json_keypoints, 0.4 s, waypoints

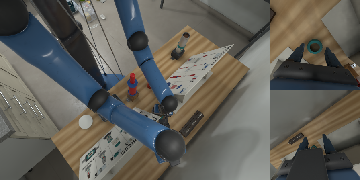R 645 -246 252, 26 -1 -97, -59 -79 -15, 52. L 551 -65 36, 0 0 -100, -91 -42 0, 71. Base. Camera 504 -292 842, -18 32 -93, 85 53 2
{"right": {"points": [613.6, -244.6, 367.8, 665.8, -217.4, 257.2, 623.3, -274.5, 246.5]}, "left": {"points": [551.5, -65.5, 155.6, 509.9, -84.4, 35.7, 592.3, -46.4, 35.5]}, "base": [0.0, 0.0, 0.000]}

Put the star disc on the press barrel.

{"right": {"points": [612.9, -244.6, 368.1, 665.3, -216.9, 257.7, 623.1, -274.2, 246.8]}, "left": {"points": [551.3, -64.9, 133.4, 509.9, -84.0, 13.5, 592.3, -46.0, 13.3]}, "base": [0.0, -0.2, 0.000]}
